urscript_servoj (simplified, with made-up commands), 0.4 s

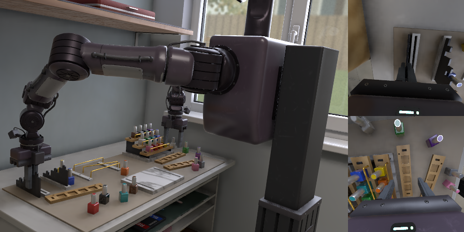R joints 101 37 -123 84 -64 11 39, 540 -246 81, 0 0 -100, -99 -14 0, 64. L joints 94 47 -124 67 -61 14 -61, 552 404 38, 0 0 -100, 12 -99 0, 4. Torso joints 746. Base. Camera -401 857 470, 64 -75 -18, -74 -66 9
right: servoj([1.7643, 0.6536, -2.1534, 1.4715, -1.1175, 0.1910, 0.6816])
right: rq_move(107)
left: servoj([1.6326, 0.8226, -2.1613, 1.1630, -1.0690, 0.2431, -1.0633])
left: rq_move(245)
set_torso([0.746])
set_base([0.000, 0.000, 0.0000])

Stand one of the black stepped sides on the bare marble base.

right: servoj([1.7646, 0.6546, -2.1533, 1.4729, -1.1173, 0.1903, 0.6820])
left: servoj([1.6556, 0.8345, -2.1584, 1.1817, -1.0896, 0.2411, -1.0639])
left: rq_move(255)
